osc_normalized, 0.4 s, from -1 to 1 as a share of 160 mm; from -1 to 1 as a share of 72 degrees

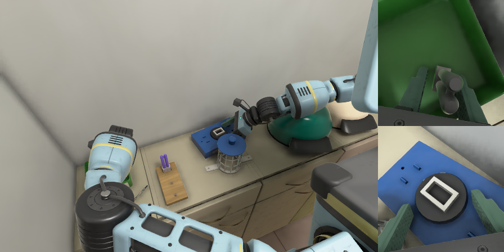R 577 95 54, 38 61 -69, 85 -53 0, 80. L 587 555 35, 22 33 -92, 83 -56 0, 36. Base. Camera 56 400 690, 68 -20 -71, -34 -94 -6

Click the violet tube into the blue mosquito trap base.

[0.000, 0.000, 0.000, 0.000, 0.000, 0.000, -0.45, 0.004, -0.002, 0.120, 0.000, 0.000, 0.000, 0.34, 0.000, 0.000, 0.000]
